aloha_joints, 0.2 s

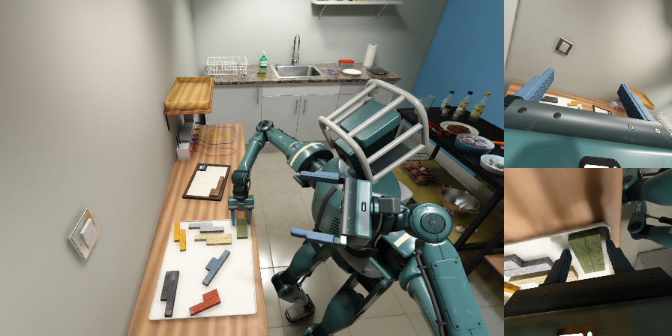R joints 65 89 -85 133 -96 59 153, 314 -286 27, 11 29 -95, -93 36 0, 60. L joints 96 58 -29 132 -96 68 67, 353 131 537, 75 -66 -7, -59 -71 39, 110. Torso joints 376. Base. Camera 589 404 880, -34 -72 -60, -91 42 1
[1.678, 1.018, -0.514, 2.303, -1.680, 1.182, 1.163, 1.00, 1.139, 1.557, -1.483, 2.317, -1.667, 1.038, 2.668, 0.54, 0.376, 0.000, 0.000, 0.000]

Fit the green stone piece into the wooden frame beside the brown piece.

[1.678, 1.018, -0.514, 2.303, -1.680, 1.182, 1.163, 1.00, 1.139, 1.557, -1.483, 2.317, -1.667, 1.038, 2.668, 0.35, 0.376, 0.000, 0.000, 0.000]
